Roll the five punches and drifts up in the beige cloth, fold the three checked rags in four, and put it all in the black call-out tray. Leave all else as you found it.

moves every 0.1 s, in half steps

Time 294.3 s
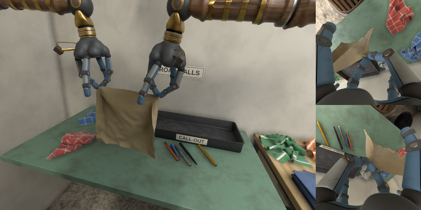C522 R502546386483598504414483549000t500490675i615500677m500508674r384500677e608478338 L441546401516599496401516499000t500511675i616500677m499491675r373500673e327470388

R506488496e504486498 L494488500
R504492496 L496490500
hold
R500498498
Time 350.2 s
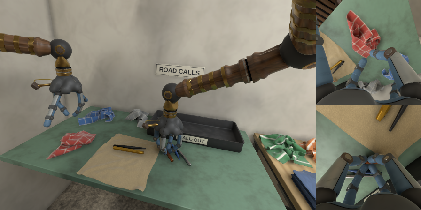C522 R515620401500600500540500592013t500485677i513498676m497517676r484504676e591499349 L400585415500600500400500508018t500519679i646500658m500481679r357500660e312500360

hold
R502498498
R502496498
R500492498t500502499i497502498m501498498r503498498
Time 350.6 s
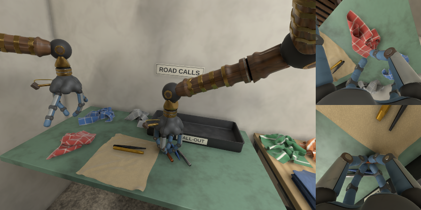C522 R515620402500600500540500592015t500485677i515499677m500519677r483501677e591499349 L400585415500600500400500508018t500519679i646500658m500481679r357500660e312500360

R500486498t500502499i496501498m500496498r505499498
R502482498t500503499i494501497m500494497r506500497
R502480496t500504498i493501496m501493496r507499496
R500476496i492501495m501493496r508499495
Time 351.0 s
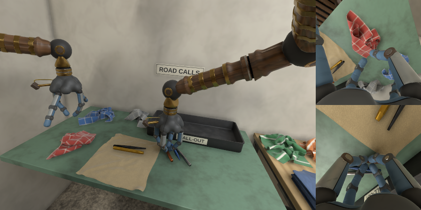C522 R515616402500600500540500592013t500485677i515498677m499518676r484502676e592498349 L400585415500600500400500508018t500519679i646500658m500481679r357500660e312500360

R500472498t500505497i491502495m501492496r509498495
R502478498i491502495m502492496
Rt500504497i490502494m503491495r505499497
hold
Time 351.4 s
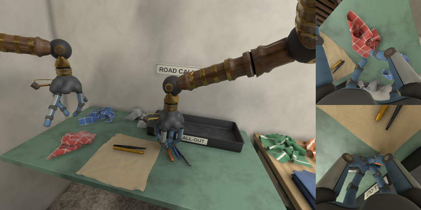C522 R515612401500600500540500592010t500488675i513497676m497517676r490501673e593496349 L400585415500600500400500508018t500519679i646500658m500481679r357500660e312500360

hold
Rm503491495
Rt500504498
Rt500500501i497503498m503497498r498499501
R498496496500498500500t500496502i502503501m503503501r493499504
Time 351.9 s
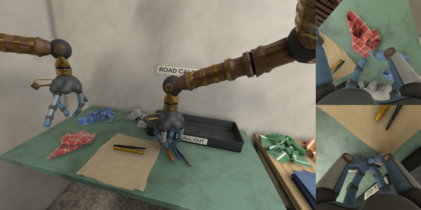C522 R515613401500600500540500592010t500488675i513497676m497517676r490501673e593496349 L400585415500600500400500508018t500519679i646500658m500481679r357500660e312500360

R490494495500492500500t500496502
R478490495500482500500
R464488492500474500500t500503499i496500498m501495498r503500499
R456488492500470500500t500498502i504500503m500503503r497500503
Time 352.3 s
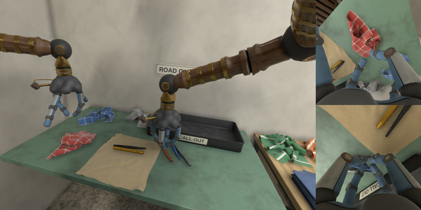C522 R510611401500600500528500596015t500484677i514500676m500519676r484500676e591495352 L400585415500600500400500508018t500519679i646500658m500481679r357500660e312500360

R457488490500468500500t500501502i500500503m500500503r500500503e470486532
R455490489500468500500t500501502m500500503r500500503
R454492491500468500500t500504501i497500501m500496501r504500501
R454494491500470500500t500505500i495500500m500494500r506500500
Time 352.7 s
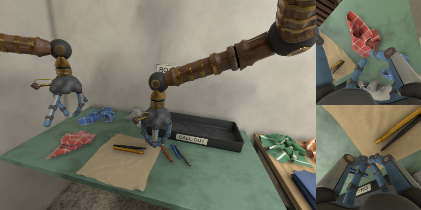C522 R500609399500600500504500600013t500486679i514500679m500518679r485500679e584492358 L400585415500600499400500508018t500519679i646500658m500481679r357500660e312500360

R454496491500470500500t500505500i494500500m500494500r506500500
R454498491500470500500t500506499i494500499m500493499r507500499e462496528
R456500492500472500500t500506499i493500499m500493499r507500499e460496528
R454502493502474500500m500493499e460500526
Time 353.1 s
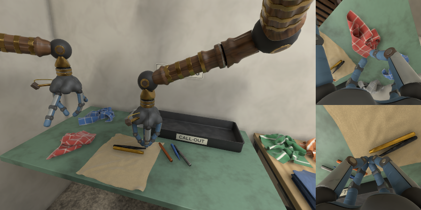C522 R490609398500600500481500598004t500489680i511501681m500513680r488500681e576491364 L400585415500600500400500508018t500519679i646500658m500481679r357500660e312500360

R454504493502474500500t500504499i496499498r505500498e459504524
R454506493500474500500t500507496i490499495m500491495r510499495e459504522
R454506491500474502500m500492495e459502522
R456508494500476502500m500492495
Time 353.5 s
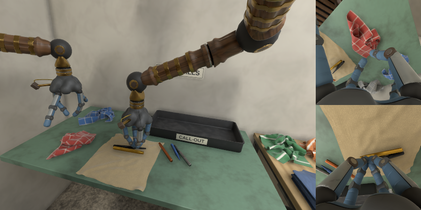C522 R479610397500600500462500592003t500490681i511501681m500512681r489500681e567492369 L400585415500600500400500508018t500519679i646500658m500481679r357500660e312500360

R456508494500476500500t500508497r510500495
R460508494500478500500t500507497i491500495
R470508494500484500500r509500495
R482504495500492500500t500506496i492500495m500493496r508500495
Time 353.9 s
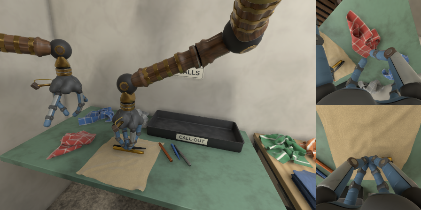C522 R470612396501600500448501585003t500490681i511501681m500513681r489501681e559493372 L400585415500600500400500508018t500519679i646500658m500481679r357500660e312500360

R494500498502496502500i492500496m500492496
R500498498i492500495r509500495
R502498496500500500500
Rm499492496
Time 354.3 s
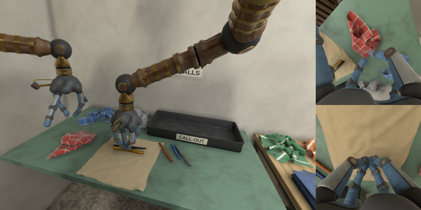C522 R469613396500600500446500584003t500490680i511501681m500513681r489501681e559493373 L400585415500600500400500508018t500519679i646500658m500481679r357500660e312500360

Rt500505497r508501496
R506498498500504500500t500504497i494500496m499494496r507501496
R516496499500508500500t500496498i502501498m500501497r498501497
R528492502500516500500t500486499i512501499m500510498r488501498
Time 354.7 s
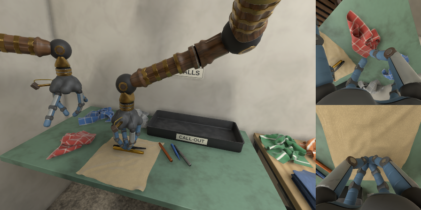C522 R471612396500600500449500586004t500489679i511501680m500513680r488501680e560493372 L400585415500600500400501508018t500519679i646500658m500481679r357500660e312500360

R542488502500524500500t500482501i516501499m500513499r484501499e535494486
R550486503500530502500t500487500i514500500e543492482
R552486503500532502500r492499501e545494479
R552488503500534500500t500500499i503499500
